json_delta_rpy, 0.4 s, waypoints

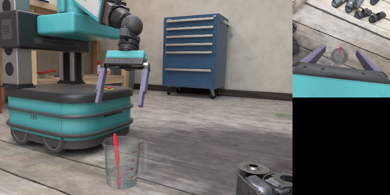R 532 -316 279, 10 -41 -91, -97 -24 0, 128. Camera 1005 -966 396, -50 86 -13, 86 50 2

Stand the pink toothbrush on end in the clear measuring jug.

{"arm": {"position": {"x": -1.1, "y": 3.7, "z": 15.8}, "rotation": {"roll": -0.1, "pitch": 0.0, "yaw": 0.0}}}
